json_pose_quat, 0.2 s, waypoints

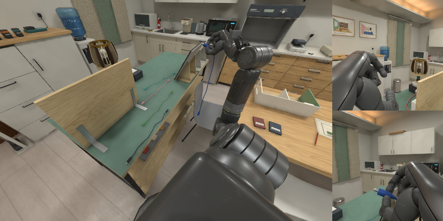R 327 -586 451, 87 -1 -49, 34 -72 61, 1, tips 18 34 107, 18 56 109, 7 45 62, -10 44 55, -22 42 50. L 387 334 453, 38 -79 -48, -79 0 -62, 15, tips 18 -26 107, 17 -68 108, 7 -44 74, -10 -41 66, -21 -39 60. Base. Head -44 45. Camera 48 -57 607, 50 -49 -71, -70 -71 0
{"right": {"position": [0.327, -0.586, 0.451], "rotation": [0.194, 0.801, 0.323, 0.466], "gripper": 0.001, "thumb": [0.018, 0.034, 0.107], "index": [0.018, 0.056, 0.109], "middle": [0.007, 0.045, 0.062], "ring": [-0.010, 0.044, 0.055], "little": [-0.022, 0.042, 0.050]}, "left": {"position": [0.387, 0.334, 0.453], "rotation": [0.085, 0.499, -0.702, 0.501], "gripper": 0.015, "thumb": [0.018, -0.026, 0.107], "index": [0.017, -0.068, 0.108], "middle": [0.007, -0.044, 0.074], "ring": [-0.010, -0.041, 0.066], "little": [-0.021, -0.039, 0.060]}, "base": [0.000, 0.000, 0.000], "head": [-0.774, 0.788]}

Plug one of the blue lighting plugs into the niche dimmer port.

{"right": {"position": [0.327, -0.586, 0.452], "gripper": 0.000, "thumb": [0.019, 0.048, 0.099], "index": [0.022, 0.043, 0.101], "little": [-0.022, 0.042, 0.051]}, "left": {"rotation": [0.086, 0.500, -0.702, 0.501]}}
